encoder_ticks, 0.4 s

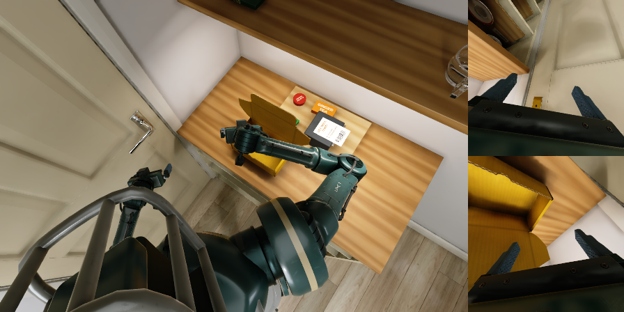R joints 27 50 -38 129 28 -88 70, 460 -241 176, 60 -5 -79, 27 95 14, 110. L joints 16 23 -36 122 7 -84 35, 466 118 125, 64 -10 -76, 16 99 0, 110. Torso joints 479. Base. Camera 60 -171 953, 37 -1 -93, -37 -92 -13
2359,2621,1617,3516,2365,1045,2841,110,2230,2314,1633,3433,2127,1087,2445,110,479,0,0,2048

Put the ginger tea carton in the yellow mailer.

2376,2676,1771,3577,2505,1022,2903,110,2230,2314,1633,3433,2127,1087,2445,110,479,0,0,2048
